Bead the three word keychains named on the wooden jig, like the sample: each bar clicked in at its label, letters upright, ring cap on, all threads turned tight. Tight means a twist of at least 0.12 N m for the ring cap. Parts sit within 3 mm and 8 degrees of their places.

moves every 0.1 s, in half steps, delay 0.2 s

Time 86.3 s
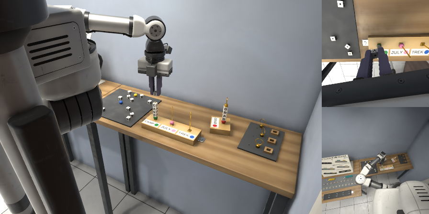C531 R497599439500600500594500466013e409531423

R545514454499518498500
R523540478499514498500
R506542492
R500530497
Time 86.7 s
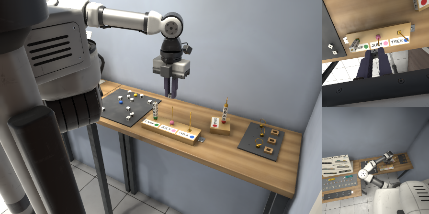C531 R509596427500600501588500452013e419529428

R500520500
R498516501
R498510501
R500504500
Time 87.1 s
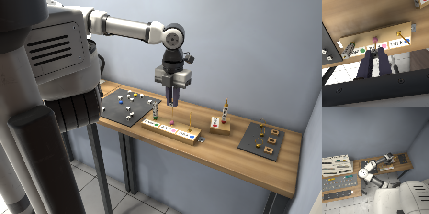C531 R510603426500600500586500449013e420533429

hold
hold
R500524500
R500548500
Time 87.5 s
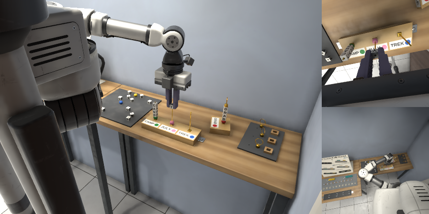C531 R510604426500600500586500449013e420533429

R500560500
R500556500
R500542500
R500526500500500500513
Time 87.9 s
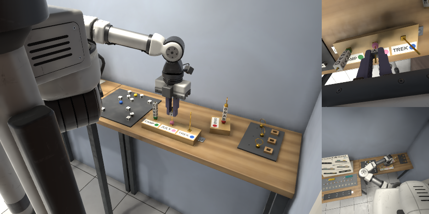C531 R510614426500600500586500449013e421537431

hold
R500504500
hold
R500500500
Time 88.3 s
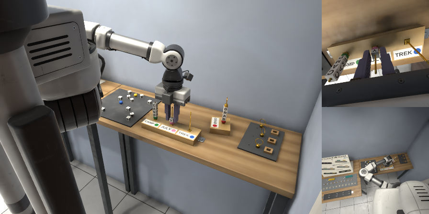C531 R510619426500600500586500449026e422540432

hold
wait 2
R500470500500496500500
R498438501500492500500
R495414507500486500500
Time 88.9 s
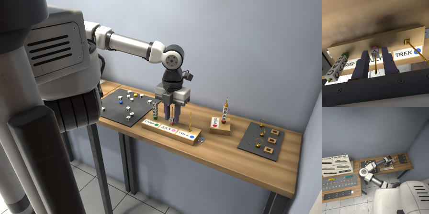C531 R510618426500600500586500449026e422540432

R489412515500480500493
R470436539500476500500
R450468561500476500500
R439498576498476501500
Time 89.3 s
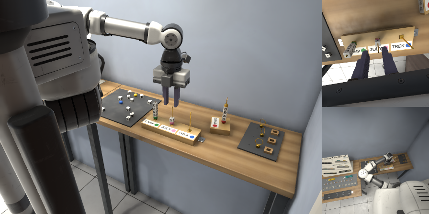C531 R508601428500600500591500459026e419532429

R436516579500476500500
R434526580501476502500
R436524579501476502500
R437524580501476502500
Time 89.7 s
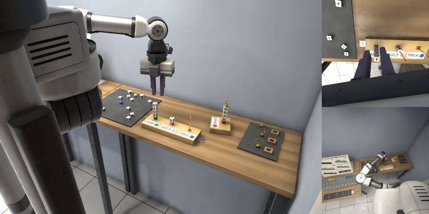C531 R496601443501600500597499476019e409532423

R437524580500476500500
R436524579500476500500
R436524579500476500500
R436524579501476502500
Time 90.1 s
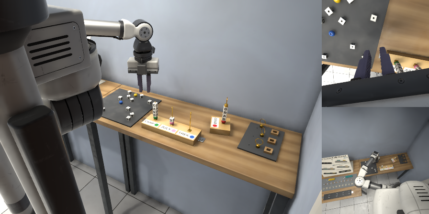C531 R482606460500600499600500493019e403536420

R437526577503476500500
R442534574503476500500
R448546566500478500500
R466552543500482500500
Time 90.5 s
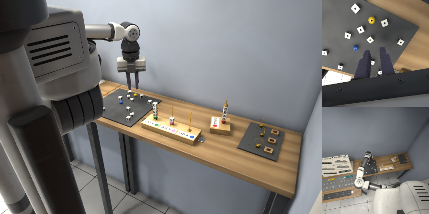C531 R469612476500600500599500510019e400540419

R484552521501488502500
R495532507501494502500
hold
hold
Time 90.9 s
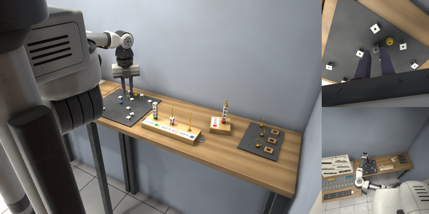C531 R463622484500600500598500522019e401546420

hold
R502510499
R503520497
R503524497
R502522499
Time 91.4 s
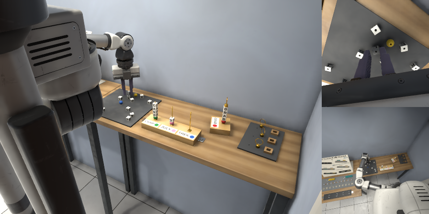C531 R463623484500600500598500522019e401547421

R500514500
hold
hold
R499500498500500500481
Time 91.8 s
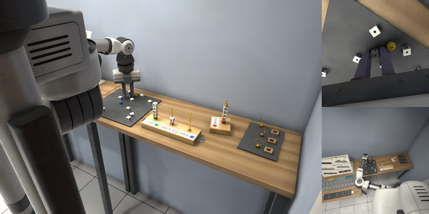C531 R463627484500600500598500522019e401549421

hold
R500500500
hold
hold
hold
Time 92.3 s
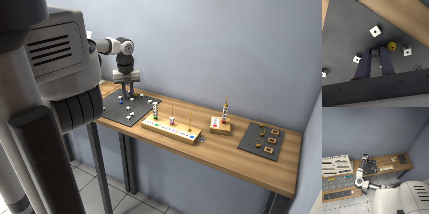C531 R463627484500600500598500522014e401549421

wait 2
R502470499500502500500
R505440493500508500500
R520424475500516500500
R539432451500522500500
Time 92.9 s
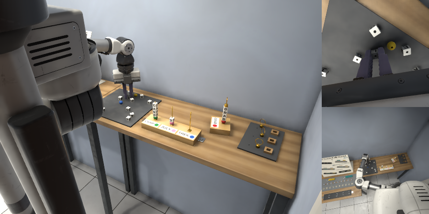C531 R463625484500600500598500522013e401548421

R553446433500526500500
R561460424500528500500
R564466421499528498500
R566468420499526498500
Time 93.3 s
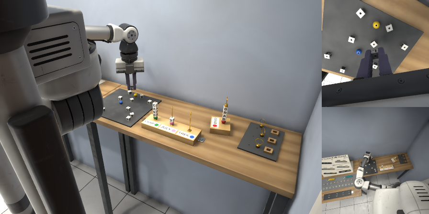C531 R470611475500600501600500507013e400540419

R564468421497526500500
R564468421498526501500
R564466421500528500500
R563466420500528500500
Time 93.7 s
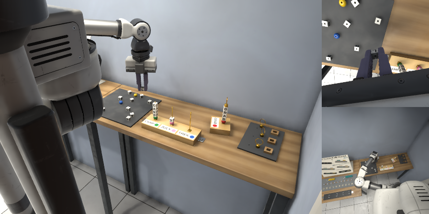C531 R483605458500600500599500488013e402535419

R563468423499526498500
R564470421499526498500
R564476421499526498500
R561486424500526500500e555480521
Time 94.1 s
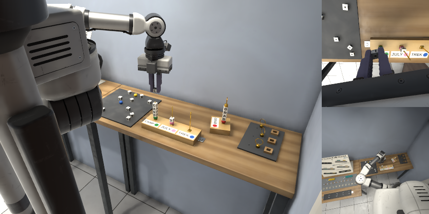C531 R497598442500600501595500469013e409531422

R544518447498522501500
R524544469498516501500
R509546489499508498500
R503532497
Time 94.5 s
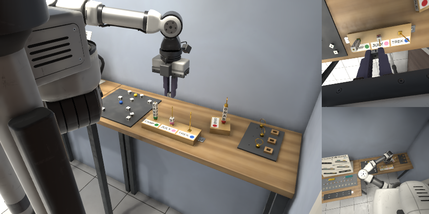C531 R509596427499600501588501452013e419528427

R500520500
R500516500
R500510500
hold
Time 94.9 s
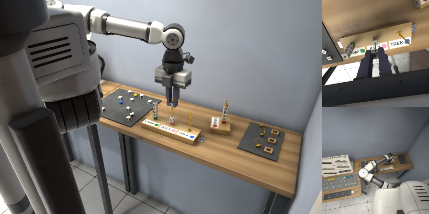C531 R510603426500600500586500449013e420532429

hold
R498500501
R498506501
R500530500
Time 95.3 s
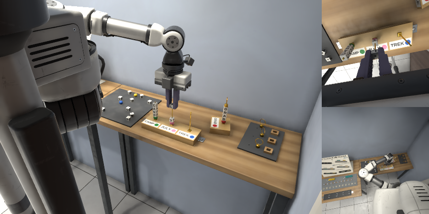C531 R510604426500600500586500449013e420532429

R500554500
R500554500
R500538500500500500513
R500518500
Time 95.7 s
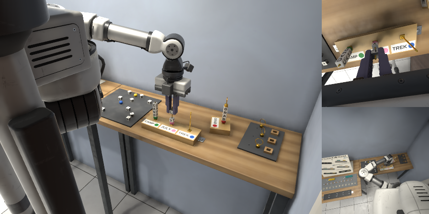C531 R510612426500600500586500449013e421535430

hold
hold
hold
hold
